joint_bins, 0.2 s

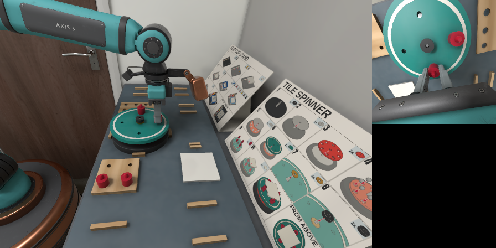R joints 26 10 89 0 81 -6, 688 -306 97, 1 0 -100, 35 94 0, 25. Base. Camera 526 -763 422, 41 69 -59, 88 -46 7

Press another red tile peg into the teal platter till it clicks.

128 128 128 128 128 128 0 128 128 128
